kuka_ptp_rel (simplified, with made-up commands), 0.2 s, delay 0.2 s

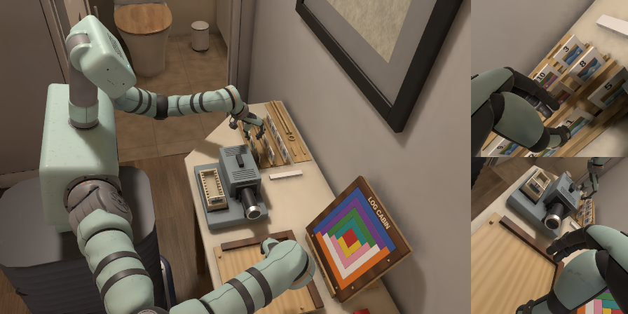R joints 47 99 -38 105 155 -77 -45, 442 -350 172, 0 0 -100, 18 98 0, 68, tips 13 -1 104, 18 80 105, 4 79 105. L joints 45 35 -19 104 59 -107 69, 585 205 70, 0 0 -100, -100 1 0, 22, tips 12 -22 104, 18 -57 105, 4 -57 106. Torso joints 178. Base. Camera 206 -782 1013, 22 67 -71, 96 -26 5

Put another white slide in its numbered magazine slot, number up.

R: GRIP(68.5)
L: PTP_REL {A1 -0.78, A2 -0.16, A3 -0.45, A4 -0.49, A5 -1.40, A6 1.77, A7 -0.81}
L: GRIP(12.7)
L: SET_thumb({thumb_x 0.0, thumb_y -5.2, thumb_z 0.0})
L: SET_index({index_x 0.0, index_y 4.0, index_z 0.0})
L: SET_middle({middle_x 0.0, middle_y 6.1, middle_z -1.0})
